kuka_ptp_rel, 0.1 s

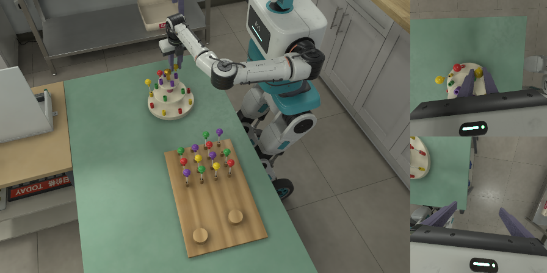R joints 111 79 -87 107 -78 112 -150, 370 -420 232, 0 0 -100, 0 -100 0, 128. L joints 91 -2 -82 74 89 -86 -6, 462 -122 136, 3 -20 -98, -99 -15 0, 25. Torso joints 321. Base. Camera 676 1048 1148, -18 -59 -79, -96 29 0

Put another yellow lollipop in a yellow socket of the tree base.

L: PTP_REL {A1 -0.30, A2 -0.04, A3 -0.11, A4 -0.29, A5 -0.03, A6 0.06, A7 -0.25}
L: GRIP(18.9)
